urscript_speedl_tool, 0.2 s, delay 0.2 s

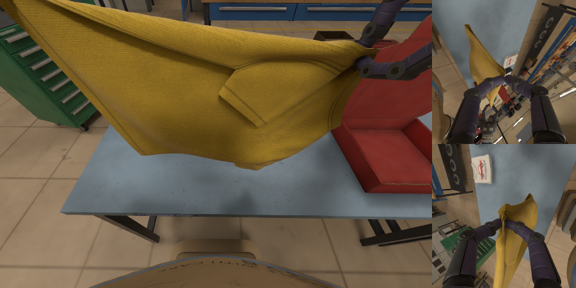R 186 94 215, -7 82 57, -2 57 -82, 0, tips 0 -10 144, 0 7 143. L -219 27 215, 47 69 55, -15 -55 82, 0, tips 0 9 144, 0 -6 143. Base. Head 0 52. Camera 485, 0 79 61, 100 0 0

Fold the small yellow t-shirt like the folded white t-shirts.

speedl(in_tool([0.001, -0.008, 0.009, 0.00, 0.00, 0.00]), a=5) # right
rq_move(255) # right
set_thumb([0.000, 0.000, 0.000]) # right
set_index([0.000, 0.000, 0.000]) # right
speedl(in_tool([0.003, 0.009, 0.009, 0.00, 0.00, 0.00]), a=5) # left
rq_move(255) # left
set_thumb([0.000, 0.000, 0.000]) # left
set_index([0.000, 0.005, 0.001]) # left
set_base([-0.106, 0.000, 0.00])
set_head([0.00, 0.00])
